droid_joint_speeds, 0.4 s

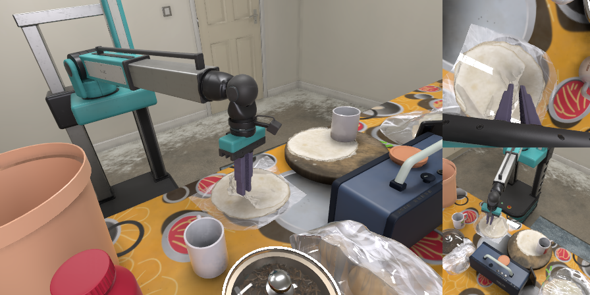R joints -19 89 305 -6 -89 1, 837 249 789, 4 -10 -99, 31 -94 11, 14. Torso joints 552. Camera 1330 -21 1246, -79 35 -50, 47 87 -12

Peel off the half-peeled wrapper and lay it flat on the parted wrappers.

[0.00, -0.03, 0.002, 0.00, 0.03, 0.00, 0.89, 0.000]
